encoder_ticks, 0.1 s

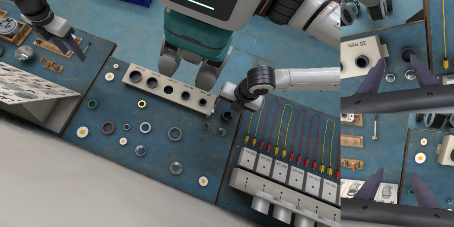R joints 127 78 -119 114 -80 93 -145, 380 -385 162, 0 0 -100, 0 100 0, 67. L joints 112 63 -121 137 -92 75 -109, 310 240 73, 1 -1 -100, 1 100 -1, 63. Torso joints 335. Base. Camera 600 97 720, -27 -8 -96, -41 91 4
3487,2931,692,3345,1132,3107,396,67,3323,2770,672,3611,1004,2899,809,63,335,0,0,2048

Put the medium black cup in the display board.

3487,2931,692,3345,1131,3107,396,67,3316,2829,654,3602,977,2909,750,63,335,0,0,2048
